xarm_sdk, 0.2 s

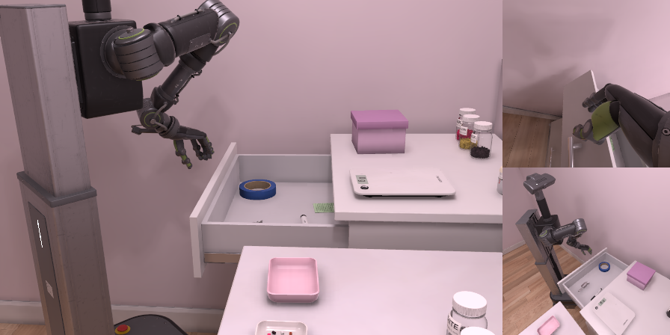R 313 38 123, 20 -17 -97, 96 21 16, 41, tips 16 22 113, 25 78 114, 6 79 115, -12 80 111, -28 80 98. Camera -473 -1260 605, 57 75 -32, 79 -61 -3
arm.set_servo_cartesian([313.0, 38.4, 123.4, 170.6, 11.9, 100.4])
arm.set_gripper_position(414)
arm.move_thumb(16.2, 21.5, 113.4)
arm.move_index(24.8, 77.6, 113.9)
arm.move_middle(6.5, 79.2, 114.5)
arm.move_ring(-11.6, 79.6, 111.1)
arm.move_little(-28.1, 80.0, 98.0)

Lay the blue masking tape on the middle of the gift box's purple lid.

arm.set_servo_cartesian([337.3, 32.4, 148.3, 170.4, 13.1, 109.9])
arm.set_gripper_position(413)
arm.move_thumb(16.2, 21.3, 113.4)
arm.move_index(24.9, 78.8, 114.2)
arm.move_middle(6.5, 79.4, 114.6)
arm.move_ring(-11.6, 79.7, 111.1)
arm.move_little(-27.5, 79.4, 98.5)
